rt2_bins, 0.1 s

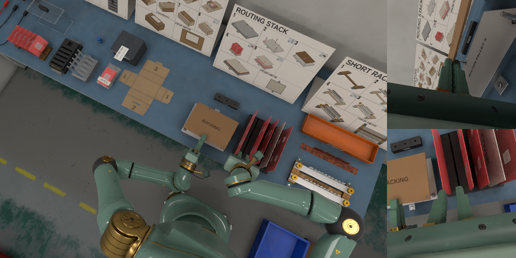R 456 25 177, 54 2 -84, 4 -100 0, 17. L 464 193 84, 100 0 -6, -6 -4 -100, 2. Base. Camera 290 151 1101, 18 9 -98, 49 -87 0

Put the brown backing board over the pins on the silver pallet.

0 128 127 127 128 128 128 216 128 128 123 130 129 130 255 128 128 128
